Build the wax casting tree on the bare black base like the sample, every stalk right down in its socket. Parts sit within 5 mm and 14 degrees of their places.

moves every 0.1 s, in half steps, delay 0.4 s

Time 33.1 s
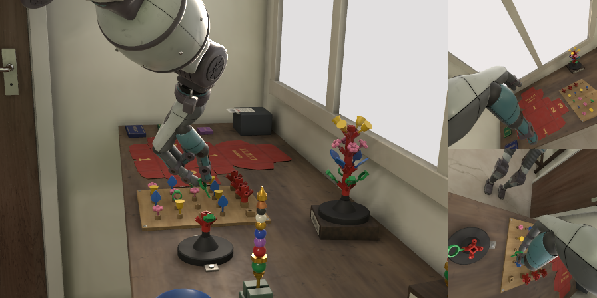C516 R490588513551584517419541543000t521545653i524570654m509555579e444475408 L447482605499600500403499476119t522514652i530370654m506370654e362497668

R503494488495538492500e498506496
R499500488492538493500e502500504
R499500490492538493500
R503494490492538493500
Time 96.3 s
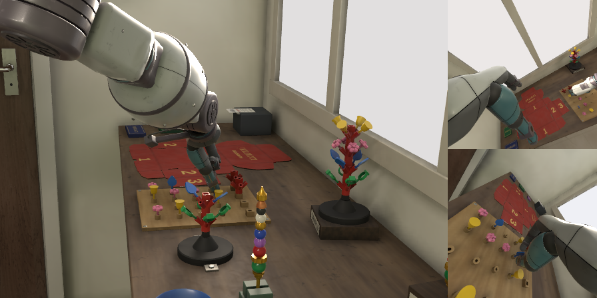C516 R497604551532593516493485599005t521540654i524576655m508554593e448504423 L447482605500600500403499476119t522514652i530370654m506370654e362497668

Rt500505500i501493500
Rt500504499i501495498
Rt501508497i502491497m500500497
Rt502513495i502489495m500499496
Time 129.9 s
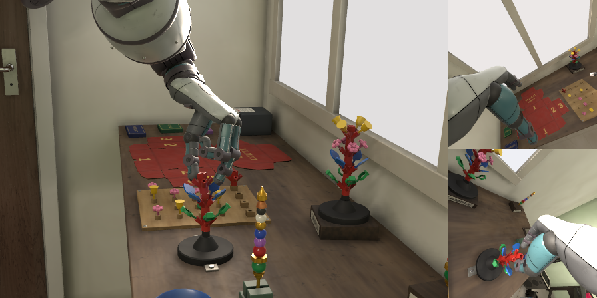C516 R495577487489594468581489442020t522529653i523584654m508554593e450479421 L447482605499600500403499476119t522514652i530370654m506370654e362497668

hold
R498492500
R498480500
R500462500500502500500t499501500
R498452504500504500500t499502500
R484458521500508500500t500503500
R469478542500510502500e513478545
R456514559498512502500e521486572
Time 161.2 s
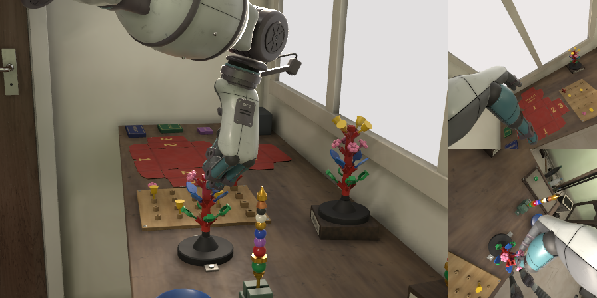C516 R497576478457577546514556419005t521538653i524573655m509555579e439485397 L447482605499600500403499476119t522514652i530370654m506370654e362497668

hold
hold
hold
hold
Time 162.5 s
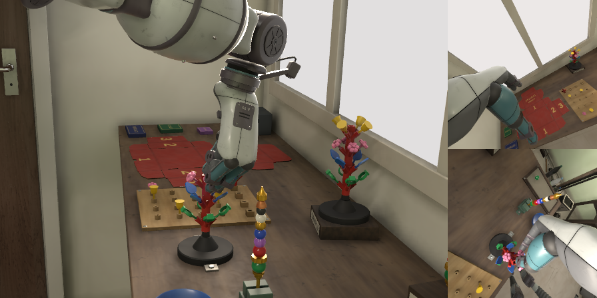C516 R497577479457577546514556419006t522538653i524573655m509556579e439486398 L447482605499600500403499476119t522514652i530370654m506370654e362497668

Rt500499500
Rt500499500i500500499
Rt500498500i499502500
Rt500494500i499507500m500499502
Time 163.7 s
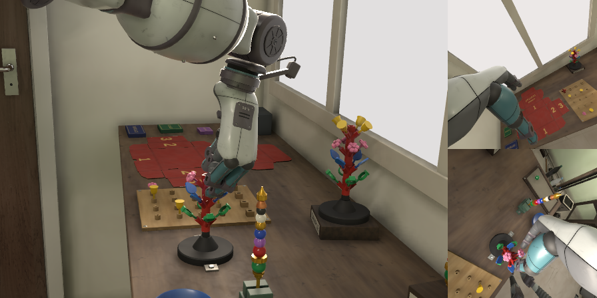C516 R497577479457577546514556419019t522530653i522585655m509554586e439486398 L447482605499600500403499476119t522514652i530370654m506370654e362497668

R504456474494512500500
R499444484490522499500e493468489
R492442505486530499500e500466500
R481460537486534501500e511474519
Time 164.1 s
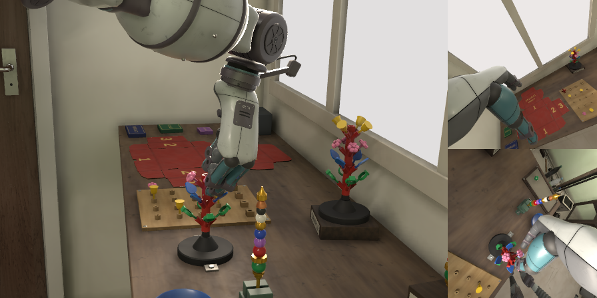C516 R498575478457577546514556419017t522532653i523584655m509554592e438485396 L447482605499600500403499476119t522514652i530370654m506370654e362497668

R469492560484534503500
R466512574484534503500
R464524576484534503500
R464524574486534505500
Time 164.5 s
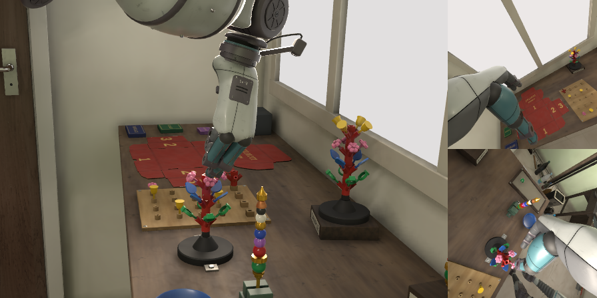C516 R497563476466581547499550413017t522532653i523584654m509554593e438479395 L447482605500600500403499476119t522514652i530370654m506370654e362497668

R466524574486534505500
R467526572486536505500
R466530574485536507500e525512562
R466528574487534509500e523512562
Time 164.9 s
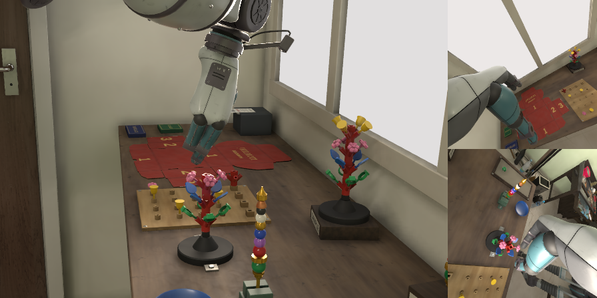C516 R491566491477586545476540412017t522532653i523584654m509554593e443480405 L447482605499600500403499476119t522514652i530370654m506370654e362497668

R468530574487534509500
R469530572489534509500
R469530570489534509500
R469530570489536509500
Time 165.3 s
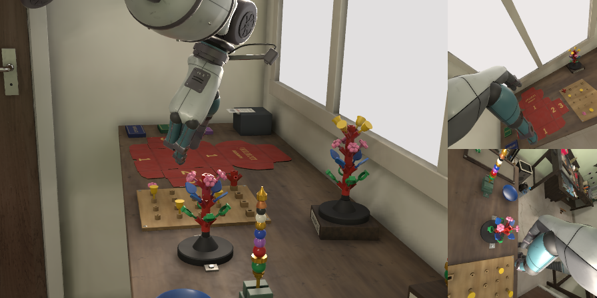C516 R484572506485590541452530417017t522532653i523584654m509554593e449483418 L447482605499600500403499476119t522514652i530370654m506370654e362497668

R469532570489536511500
R469534570491534511500
R469534570493534512500e508528553
R469536570493536514500
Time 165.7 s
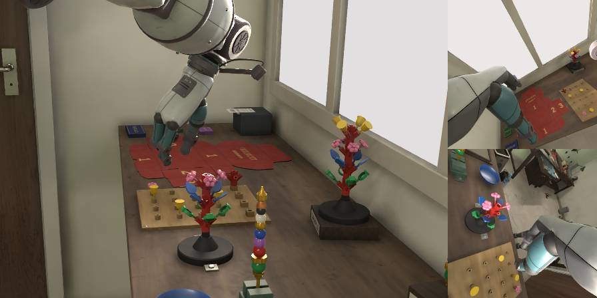C516 R477578521489592536431519430017t522532653i523584654m509554593e452488431 L447482605499600500403499476119t522514652i530370654m506370654e362497668

R471534568493536514500
R471538568495534514500
R471540566497534514500
R473544560497534514500
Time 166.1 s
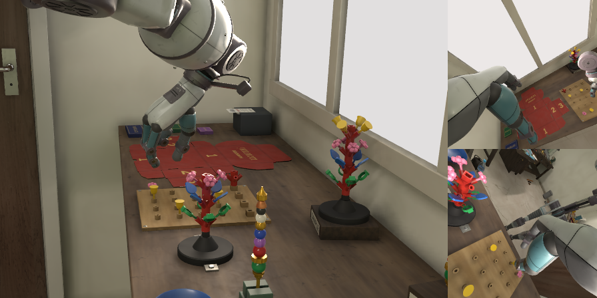C516 R471586536490594533414508449017t522532653i523584654m509554593e454495443 L447482605499600500403499476119t522514652i530370654m506370654e362497668

R478546553499532512500
R485548537499522508500
R493550516502510504500
R500540502502504500500
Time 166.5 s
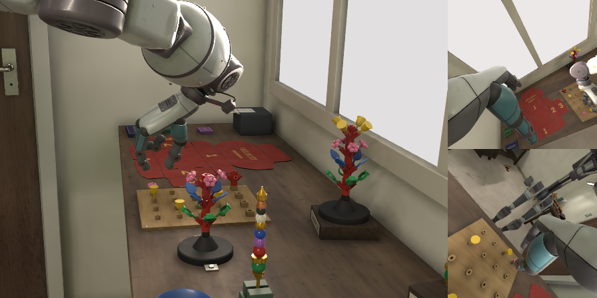C516 R464594550488594531404497472017t522532653i523584654m509554593e453504452 L447482605499600500403499476119t522514652i530370654m506370654e362497668

R500530498
R500516498
hold
hold
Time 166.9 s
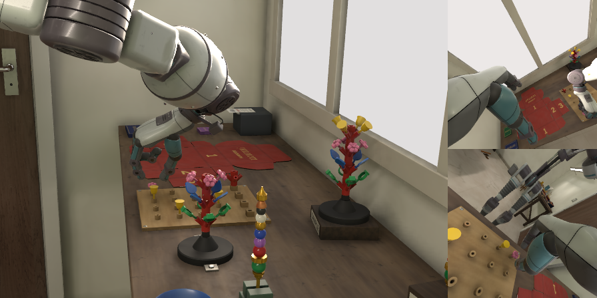C516 R462604556487594532401491485017t522532653i523584654m509554593e452512455 L447482605500600500403499476119t522514652i530370654m506370654e362497668

hold
Rt500503500i500499500
Rt500505500i501496500
Ri500496500
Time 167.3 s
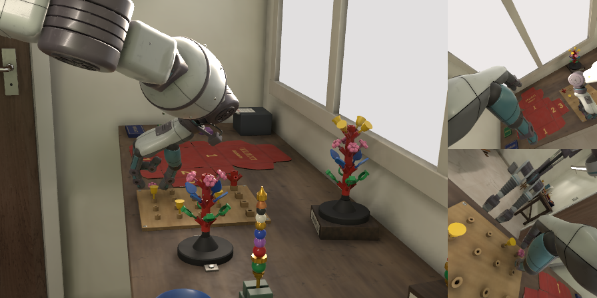C516 R462607556488594532401492486017t522532653i523584654m509554593e452513455 L447482605500600500403499476119t522514652i530370654m506370654e362497668

Rt499505500i500496500
Rt499504500i500496500
Rt500504500
Rt500505500i500496500
Rt500501500i500499500
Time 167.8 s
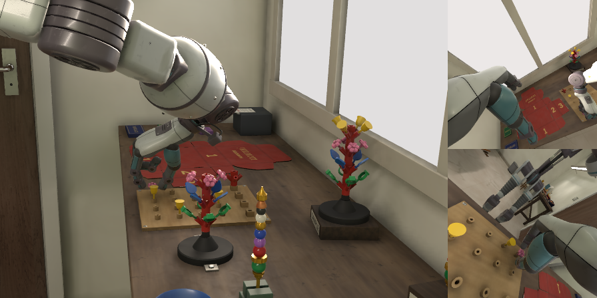C516 R462607556488594532401492486011t522537653i523581655m508554593e452513455 L447482605499600500403499476119t522514652i530370654m506370654e362497668

Rt501505498i501495498m500500499
Rt501509497i501491497m500499496
R500498500t501511496i501490497
R500488500t501511497m500500496
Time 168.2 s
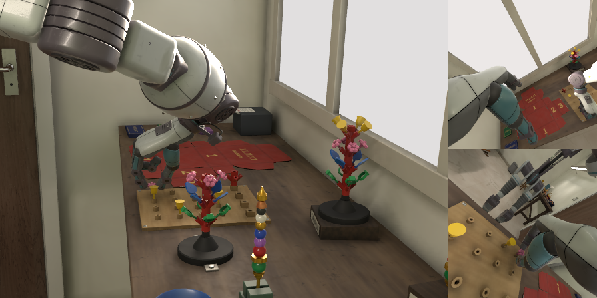C516 R462607556488594532401492486006t521540654i523578655m508554593e452512455 L447482605499600500403499476119t522514652i530370654m506370654e362497668

R500476498500502500500m500500496
R502464494500510496500i502490497m500500496
R505460486501520492500m500500496e506460448
R510460475501528486500e504454426
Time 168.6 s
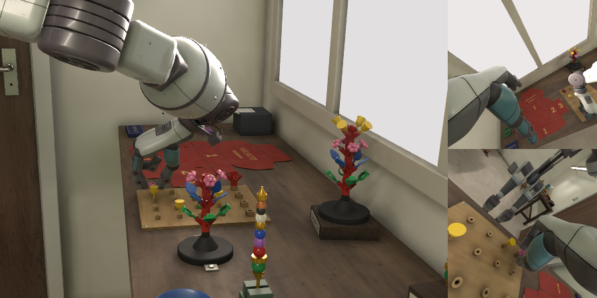C516 R462606556488594532401492486004t521541653i524577654m509553589e452512455 L447482605499600500403499476119t522514652i530370654m506370654e362497668

R515464463501532484500m500500496e496458413
R517468455501534484500e493462411
R519470455501534486500m500500497e490458417
R519474455499534486500m500501498e488460425
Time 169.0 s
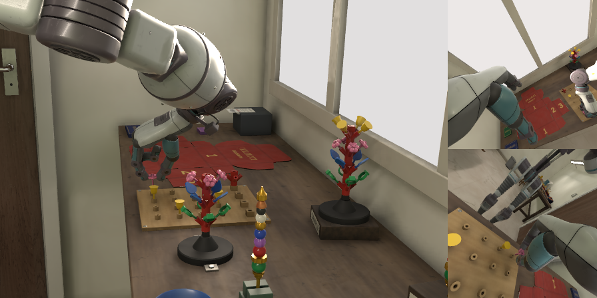C516 R463599554495594533400496496004t521541653i524577654m509554584e453505445 L447482605500600500403499476119t522514652i530370654m506370654e362497668

R521474455497534484500e487458431
R521474455497534484500e485454437
R519478455495534486500m500501499
R521476455495534486500
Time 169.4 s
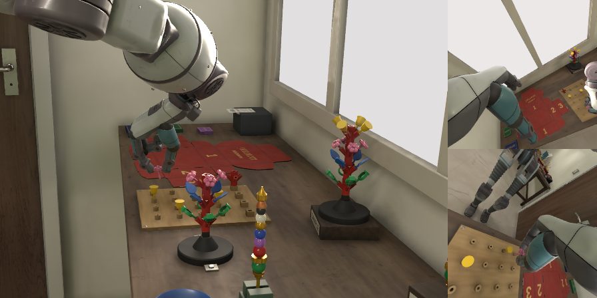C516 R467593545514594532402508520004t521541653i524577654m509554581e451496428 L447482605499600500403499476119t522514652i530370654m506370654e362497668

R519480455493534485500
R521480455493534485500
R523476458491534487500
R521478457491534487500
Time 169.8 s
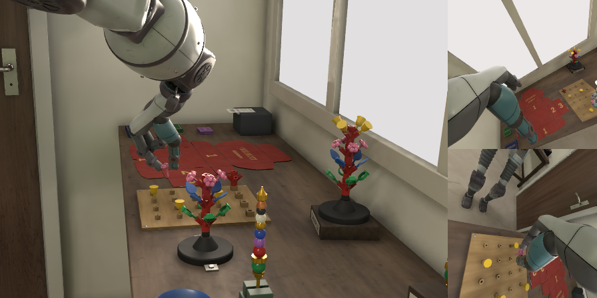C516 R473587536532592524412520543004t521541653i524577654m509555579e448486416 L447481605500600500403500476119t522514652i530370654m506370654e362497668

R523478460491534487500
R523478458489534489500
R523480458487534489500
R525480458487536489500e494472494
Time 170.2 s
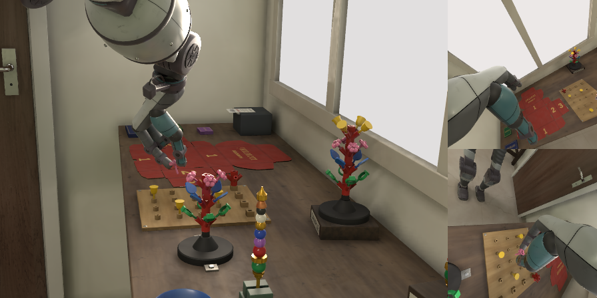C516 R478583526545589509428531562005t521541653i524577654m509556579e445475410 L447482605499600500403499476119t522514652i530370654m506370654e362497668

R525480460487536491500e495490490
R525480458485536491500e496492494
R527478458485534491500e498488500
R525482460484532493500e498500498
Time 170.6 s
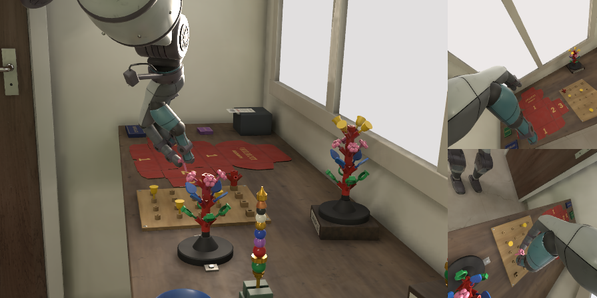C516 R483578516553584490448542575005t521541653i524577654m509556579e444467408 L447482605499600500403499476119t522514652i530370654m506370654e362497668

R523486462486530495500e498512494
R520488467488526495500e500506500
R516494473490520497500
R511500481492512497500
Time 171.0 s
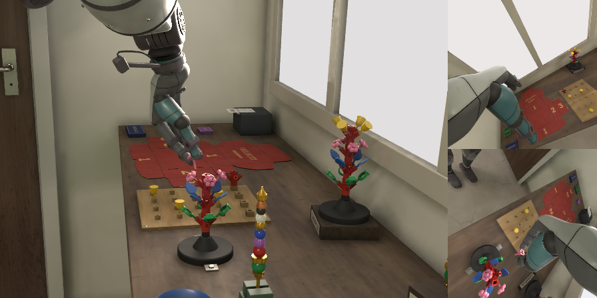C516 R488574506553579469471552580005t521541653i524577654m509556579e443467407 L447482605500600500403499476119t522514652i530370654m506370654e362497668

R507504486496508500500
hold
hold
hold
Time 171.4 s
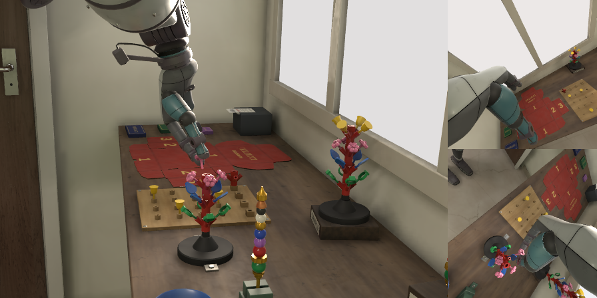C516 R492572499548575454486558580005t521541653i524577654m509556579e443467407 L447482605499600500403499476119t522514652i530370654m506370654e362497668

hold
R500502500498498498500
R498506498494496498500t502510497
R496510496492496497500
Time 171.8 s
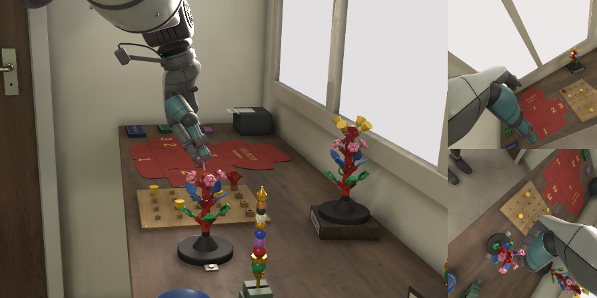C516 R493572498547574452488559580005t521541653i524577654m509556579e443467407 L447482605499600500403499476119t522514652i530370654m506370654e362497668

R498510496
R500508494
R502506494500498500500
R500504494
R500504496
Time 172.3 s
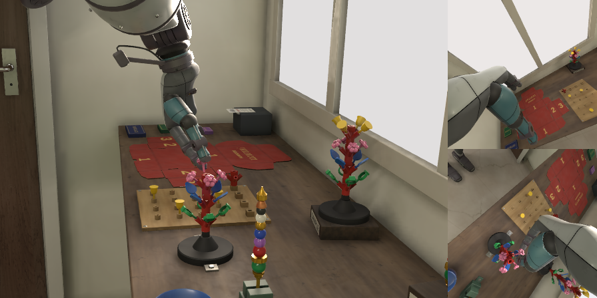C516 R492573497549572450487562577005t522541653i524577654m509556579e444468408 L447482605499600500403499476119t522514652i530370654m506370654e362497668

R500504496e499518492
R502508496e497526488
R502510496e497526488
R502506496
